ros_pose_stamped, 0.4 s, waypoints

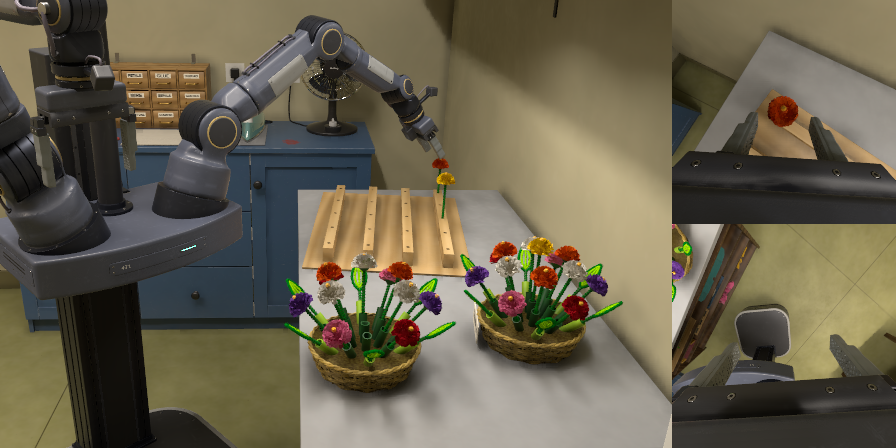R 389 -215 1204, 0 0 -100, 0 -100 0, 110. L 140 889 974, 18 56 -81, 95 -31 0, 62. Base. Camera 1312 -613 1512, -67 64 -38, 69 73 2
right_pose: {position: {x: 0.3893, y: -0.2155, z: 1.2039}, orientation: {x: 1.000, y: -0.001, z: -0.001, w: 0.000}}
right_gripper: {position: 0.1100}
left_pose: {position: {x: 0.1399, y: 0.8890, z: 0.9739}, orientation: {x: -0.770, y: -0.559, z: -0.249, w: 0.180}}
left_gripper: {position: 0.0619}
base: {forward: 0.0000, left: 0.0000, turn_left: 0.000}

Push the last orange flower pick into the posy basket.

right_pose: {position: {x: 0.3892, y: -0.2153, z: 1.2040}, orientation: {x: 1.000, y: -0.001, z: -0.001, w: 0.000}}
left_pose: {position: {x: 0.1498, y: 0.9212, z: 0.9240}, orientation: {x: -0.770, y: -0.558, z: -0.249, w: 0.183}}
